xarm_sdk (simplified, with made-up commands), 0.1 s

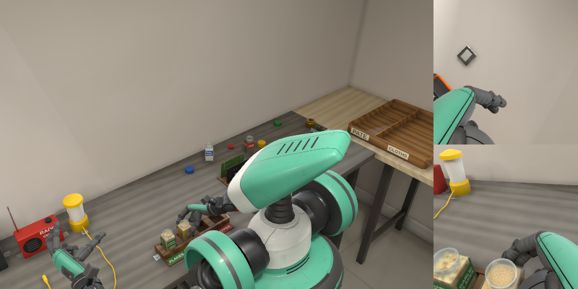R 444 41 62, -1 64 -77, 100 1 -1, 38, tips 16 18 124, 24 71 125, 6 71 125, -10 43 56, -22 42 50. L 335 424 391, 76 -65 2, -64 -75 -18, 96, tips 15 12 123, 23 -106 124, 6 -106 125, -10 -40 66, -21 -39 60. Base. Camera -437 571 1130, 65 -51 -56, -62 -79 0
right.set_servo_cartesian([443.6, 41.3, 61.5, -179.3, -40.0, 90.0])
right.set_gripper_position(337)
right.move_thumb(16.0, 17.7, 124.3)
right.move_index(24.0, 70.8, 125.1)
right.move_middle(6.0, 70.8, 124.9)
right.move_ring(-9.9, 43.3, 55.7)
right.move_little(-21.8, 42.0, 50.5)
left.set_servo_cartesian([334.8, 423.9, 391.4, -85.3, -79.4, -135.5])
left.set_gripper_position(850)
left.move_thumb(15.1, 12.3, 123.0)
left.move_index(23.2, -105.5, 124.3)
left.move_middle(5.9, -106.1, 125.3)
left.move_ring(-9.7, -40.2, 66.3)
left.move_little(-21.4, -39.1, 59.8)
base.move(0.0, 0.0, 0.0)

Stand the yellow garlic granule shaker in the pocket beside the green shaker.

right.set_servo_cartesian([443.4, 41.4, 61.1, -179.2, -40.0, 89.9])
right.set_gripper_position(208)
right.move_thumb(18.2, 44.5, 117.7)
right.move_index(22.2, 57.4, 122.1)
right.move_middle(5.7, 58.9, 121.0)
right.move_ring(-10.3, 42.7, 56.0)
right.move_little(-21.4, 42.0, 50.4)
left.set_servo_cartesian([334.7, 423.7, 391.8, -85.3, -79.3, -135.5])
left.move_thumb(15.0, 12.0, 123.1)
left.move_index(22.6, -105.6, 124.3)
left.move_middle(5.5, -106.2, 125.3)
left.move_ring(-9.8, -40.4, 66.3)
left.move_little(-20.9, -38.8, 59.8)
base.move(0.0, -0.1, 0.0)
